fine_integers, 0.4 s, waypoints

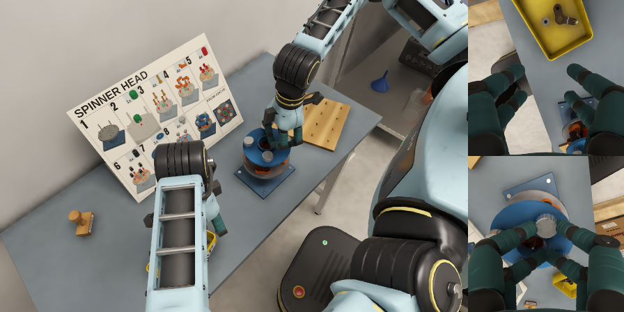R 365 0 162, 4 7 -100, -87 50 0, 17, tips 18 -16 129, 19 17 131, -19 5 126, -19 -4 126. L 386 275 175, 0 0 -100, 91 -42 0, 46, tips 19 31 131, 19 -31 131, -19 -32 131, -19 31 131. Base. Camera 184 406 739, 36 -44 -82, -82 -57 -5
36468,35,16187,-15377,26585,666,1678,1776,-1588,12936,1857,1709,13054,-1857,450,12552,-1857,-430,12553,38586,27507,17465,26429,16920,10,4604,1912,3078,13085,1857,-3146,13114,-1857,-3162,13117,-1857,3146,13127,0,0,0

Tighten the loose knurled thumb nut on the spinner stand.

37408,-1747,16241,1928,30548,-116,185,1860,2042,10338,1857,-3488,8002,-1857,-3352,8699,-1857,3367,8701,38579,27514,17473,26424,16921,17,4569,1911,3063,13041,1857,-3163,13111,-1857,-3193,13073,-1857,3195,13136,-3,2,2
